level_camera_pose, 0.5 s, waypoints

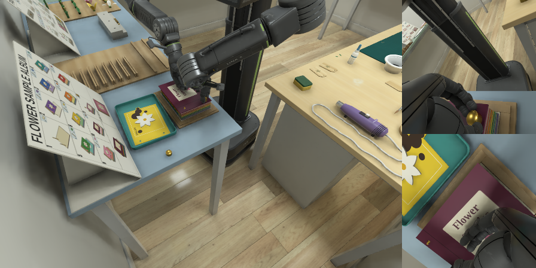R -55 482 629, 49 21 -85, -11 98 18, 18, tips 13 24 104, 20 55 105, 5 55 105, -8 34 56, -18 33 50. L 15 509 587, 0 100 0, -24 0 -97, 16, tips 13 -28 103, 19 -57 104, 5 -56 104, -8 -34 54, -18 -33 49. Base. Camera 1368, 1 77 64, 100 -1 0
R486621407549521415489598518018t500500500i500500500m500500500r500500500l500500500 L504627397500600500476500403016t500500500i500500500m500500500r500500500l500500500 B500500500

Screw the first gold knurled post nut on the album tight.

R486622407549521415489598518023m500509501 L501621391499600500511500401030t499510502i501499501m500496502r500500501
